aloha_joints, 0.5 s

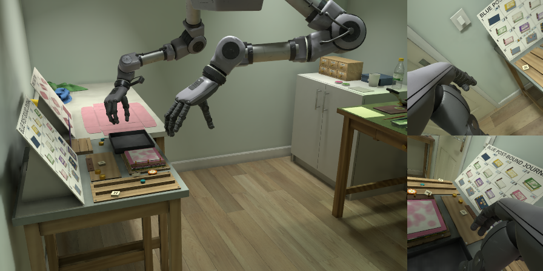R joints -20 32 101 73 -55 -50, 317 -305 117, -7 26 -96, 74 66 12, 54, tips 15 12 125, 24 81 125, 5 81 126, -11 40 66, -27 37 59. L joints -56 26 143 -1 -51 26, 217 314 266, 0 0 -100, -100 0 0, 96, tips 15 12 123, 26 -105 124, 5 -106 125, -16 -106 122, -40 -102 103. Torso joints 784. Base. Camera 519 1261 595, -32 -89 -33, -94 34 0
[-0.969, 0.446, 2.498, -0.025, -0.887, 0.461, 1.00, 0.015, 0.012, 0.123, 0.026, -0.105, 0.124, 0.005, -0.106, 0.125, -0.016, -0.106, 0.122, -0.040, -0.102, 0.103, -0.347, 0.551, 1.756, 1.278, -0.968, -0.867, 0.56, 0.015, 0.012, 0.125, 0.024, 0.081, 0.125, 0.005, 0.081, 0.126, -0.011, 0.040, 0.066, -0.027, 0.037, 0.059, 0.784, 0.000, 0.000, 0.000]

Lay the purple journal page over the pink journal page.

[-0.969, 0.446, 2.498, -0.024, -0.888, 0.461, 1.00, 0.015, 0.012, 0.123, 0.026, -0.105, 0.124, 0.005, -0.106, 0.125, -0.016, -0.106, 0.122, -0.040, -0.102, 0.103, -0.226, 0.597, 1.653, 1.335, -0.926, -0.688, 0.21, 0.015, 0.031, 0.125, 0.022, 0.066, 0.126, 0.005, 0.064, 0.126, -0.011, 0.040, 0.066, -0.027, 0.037, 0.059, 0.784, 0.000, 0.000, 0.000]
